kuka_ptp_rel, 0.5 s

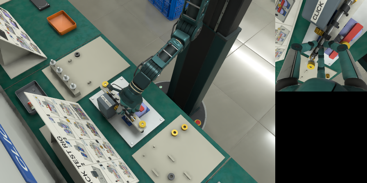R joints -12 -6 100 -15 -48 -165, 440 37 90, 14 -8 -99, -99 -2 -14, 15, tips 0 -20 152, 13 8 152, -9 5 153. Torso joints 838. Base. Camera 732 405 1051, -35 -37 -86, -76 65 3

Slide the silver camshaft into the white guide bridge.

PTP_REL {A1 -0.02, A2 -0.01, A3 -0.15, A4 -0.06, A5 0.17, A6 0.08}
GRIP(32.4)
SET_thumb({thumb_x 0.0, thumb_y -7.1, thumb_z 0.1})
SET_index({index_x 5.9, index_y 4.1, index_z 0.0})
SET_middle({middle_x -13.2, middle_y 8.7, middle_z -0.2})
